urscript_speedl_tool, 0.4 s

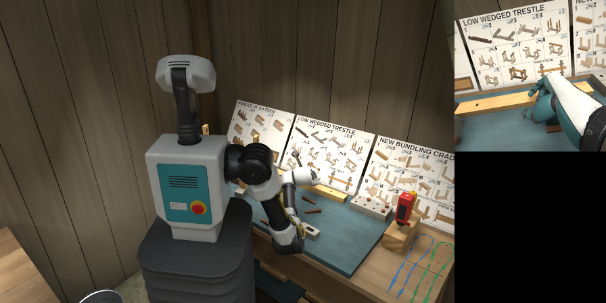R 295 862 1318, -28 71 64, 91 -1 41, 17, tips 15 25 125, 15 69 125, 7 44 74, -10 40 66, -21 39 60. Base. Camera 960, -3 47 88, 100 7 0

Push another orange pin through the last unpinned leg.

speedl(in_tool([-0.142, 0.188, -0.190, -0.69, 0.04, 0.68]), a=5)
rq_move(211)
set_thumb([0.000, 0.000, 0.000])
set_index([0.000, 0.000, 0.000])
set_middle([0.000, 0.000, 0.000])
set_ring([0.000, 0.000, 0.000])
set_little([0.000, 0.000, 0.000])
set_base([0.000, 0.000, 0.000])
